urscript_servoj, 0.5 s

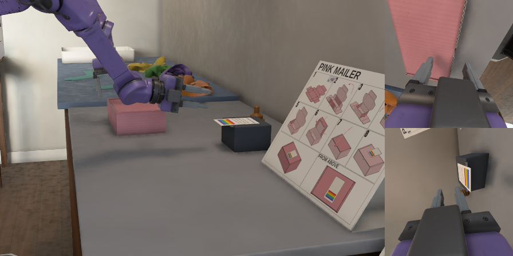R joints 108 42 26 93 -40 59 46, 691 -329 147, 99 -1 -17, -17 0 -99, 30. L joints 111 14 56 100 -63 -68 8, 472 16 109, 14 0 -99, -99 1 -14, 75. Torso joints 755. Base. Camera 304 -1638 401, 25 94 -24, 97 -26 1
servoj([1.8912, 0.7314, 0.4535, 1.6294, -0.6993, 1.0226, 0.7954]) # right
rq_move(173) # right
servoj([1.9372, 0.2423, 0.9736, 1.7537, -1.0972, -1.1819, 0.1423]) # left
rq_move(52) # left
set_torso([0.755])
set_base([0.000, 0.000, 0.0000])

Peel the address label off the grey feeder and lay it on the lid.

servoj([1.6212, 0.5755, 0.5200, 1.2957, -0.7343, 0.9976, 0.9493]) # right
servoj([1.9363, 0.2426, 0.9736, 1.7527, -1.0970, -1.1818, 0.1411]) # left
set_base([0.000, 0.000, -0.0001])
